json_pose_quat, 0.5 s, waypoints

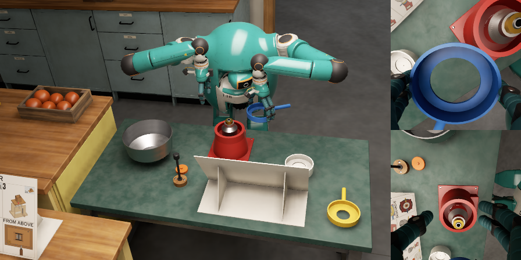R 323 -128 1040, 0 0 -100, -100 8 0, 64, tips 0 -41 145, 12 40 147, -12 40 147. L 344 110 973, 0 1 -100, -76 -65 -1, 112, tips 0 65 147, 12 -64 147, -12 -64 147. Base. Camera 1942 120 2101, -78 -15 -60, -11 99 -9
{"right": {"position": [0.323, -0.128, 1.040], "rotation": [0.001, -0.678, 0.735, -0.002], "gripper": 0.064, "thumb": [0.000, -0.041, 0.145], "index": [0.012, 0.040, 0.147], "middle": [-0.012, 0.040, 0.147]}, "left": {"position": [0.344, 0.110, 0.973], "rotation": [0.004, -0.908, 0.418, 0.000], "gripper": 0.112, "thumb": [0.000, 0.065, 0.147], "index": [0.012, -0.064, 0.147], "middle": [-0.012, -0.064, 0.147]}, "base": [0.000, 0.000, 0.000]}

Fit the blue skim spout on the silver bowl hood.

{"right": {"position": [0.323, -0.129, 1.040], "gripper": 0.065, "thumb": [0.000, -0.042, 0.145], "middle": [-0.012, 0.041, 0.147]}, "left": {"gripper": 0.097, "thumb": [0.000, 0.035, 0.149], "index": [0.012, -0.039, 0.149], "middle": [-0.012, -0.040, 0.149]}, "base": [-0.005, 0.012, -0.087]}
